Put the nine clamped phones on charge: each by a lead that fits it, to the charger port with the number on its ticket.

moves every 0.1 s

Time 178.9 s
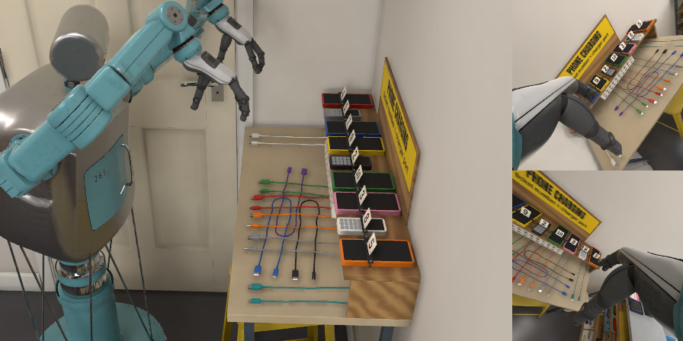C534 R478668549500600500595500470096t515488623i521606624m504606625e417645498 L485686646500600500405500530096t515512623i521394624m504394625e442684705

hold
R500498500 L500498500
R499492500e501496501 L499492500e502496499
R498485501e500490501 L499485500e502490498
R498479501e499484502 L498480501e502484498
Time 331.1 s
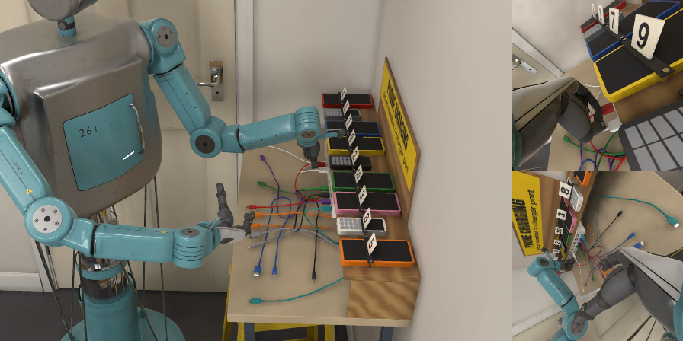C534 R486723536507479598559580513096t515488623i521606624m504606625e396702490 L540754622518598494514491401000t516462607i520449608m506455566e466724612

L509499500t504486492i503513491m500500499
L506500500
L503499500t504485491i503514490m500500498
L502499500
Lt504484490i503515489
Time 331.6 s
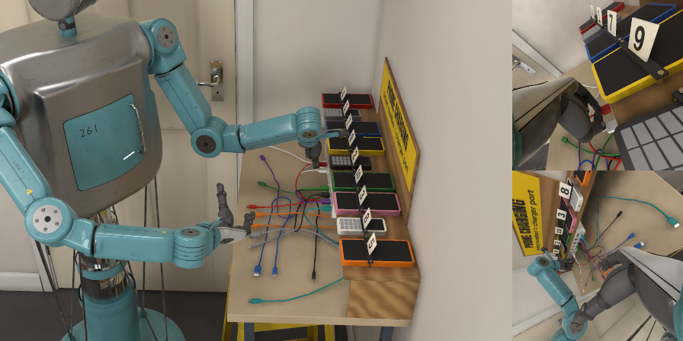C534 R487723536507479598558580513096t515488623i521606624m504606625e396702490 L541754622518598494514491401000t515462607i519449608m506455565e467724612

hold
Lt505483489i504516488m500500499
hold
Lt505482488
hold
Lm500500499
Lt504485490i503513490m500500501
Lt503494496i501503496m500499504
Lt502504500i499493499m500501509
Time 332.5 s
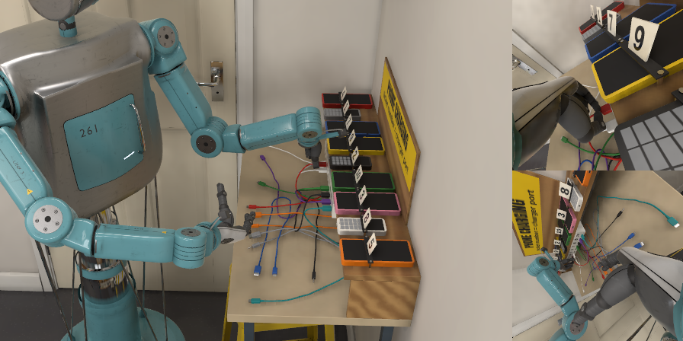C534 R487723536507479598558580513096t515488623i521606624m504606625e396702490 L541754622518598494514491401000t516461606i519448607m506455566e467724612

Lt502506501i499490500m500501505
Lt502507501i498490500m500500503
Lt503506501i499494501m500500502
Lt503505500i500499500
Lm500500502
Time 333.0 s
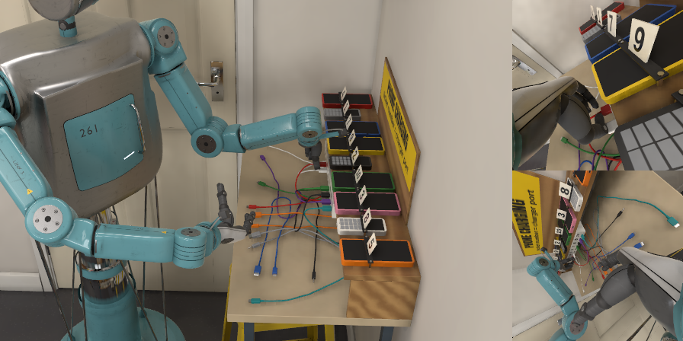C534 R487723536507479598558580513096t515488623i521606624m504606625e396702490 L541754622518598494514491401006t516468606i518438608m506456572e467724612

L498495500500501499500t504503501i500501500m500500502
L493489500501502498500
L486487501502506496500t503501501m500500502
L480488502503511494500t500499500
L477490502504514494500t498497500
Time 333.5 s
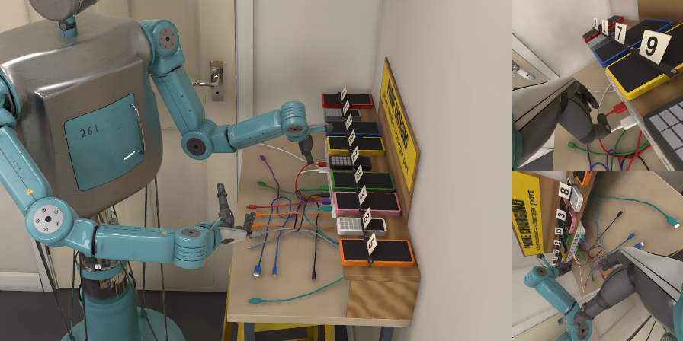C534 R487723536507479598558580513096t515488623i521606624m504606625e396702490 L535748622525597495502494400007t520470607i518438608m507456574e460727615

L477491503504515494500
L481493502504513495500
L485494501503510496500
L491497501
L497499501e497501507
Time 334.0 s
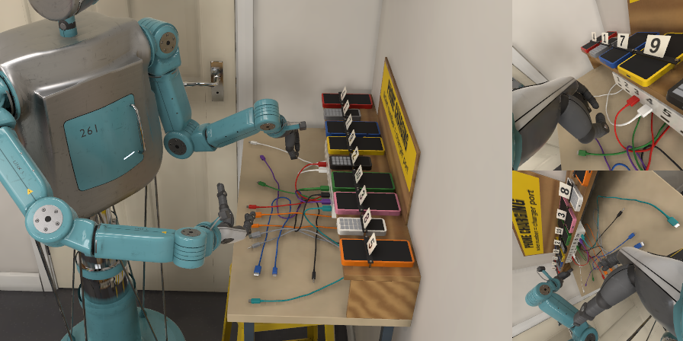C534 R487723536507479598558580513096t515488623i521606624m504606625e396702490 L528745623531595495484500401005t518467607i518438608m507456574e447732623

L500500500500500500500e501500504
hold
hold
L500500500 B501499500
B506493500
B514483500
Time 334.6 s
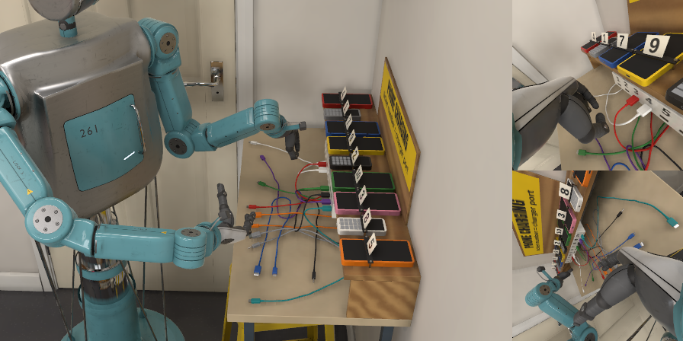C534 R487723536507480598558580512096t515488623i521606624m504606625e396702488 L528745622531595495484500401005t518467607i518438608m507456574e447732622

B522472501
B529464501
B534458501
B537454501
B537454501
